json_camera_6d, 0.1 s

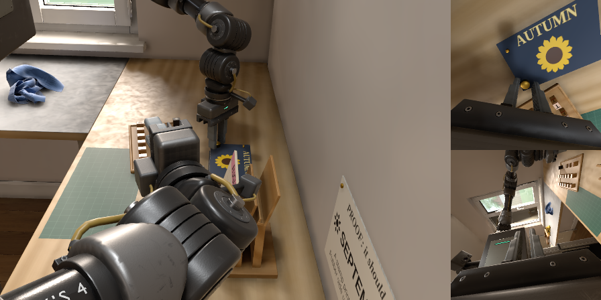R -97 -24 559, -39 -51 77, -4 84 54, 16. L -22 -23 1072, -4 84 54, -62 40 -67, 26. Base. Camera 602, 4 -84 -54
{"right": {"position": [-0.097, -0.024, 0.559], "rotation": [0.920, -0.182, 0.347, -0.038, 0.841, 0.540], "gripper": 0.016}, "left": {"position": [-0.022, -0.023, 1.072], "rotation": [0.782, 0.363, -0.507, -0.622, 0.401, -0.672], "gripper": 0.026}, "base": [0.000, 0.000, 0.000]}

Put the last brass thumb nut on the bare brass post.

{"right": {"position": [-0.097, -0.023, 0.559], "rotation": [0.920, -0.182, 0.347, -0.038, 0.840, 0.541], "gripper": 0.016}, "left": {"position": [-0.022, -0.023, 1.072], "rotation": [0.987, 0.118, -0.111, -0.157, 0.527, -0.835], "gripper": 0.026}, "base": [0.000, 0.000, 0.000]}
